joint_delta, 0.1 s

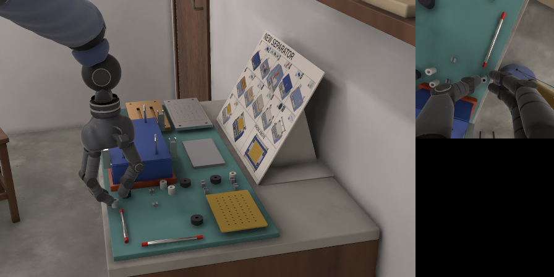R joints 132 39 -126 134 -64 18 -20, 560 -194 53, 1 -1 -100, -94 -33 0, 15, tips 0 -19 177, 15 18 178, -15 18 178. Torso joints 525. Base. Camera 577 -1286 650, 15 90 -41, 98 -18 -2

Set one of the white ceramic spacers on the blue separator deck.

R494501501500504496506501t500500500i500501500m500500500 B500500500
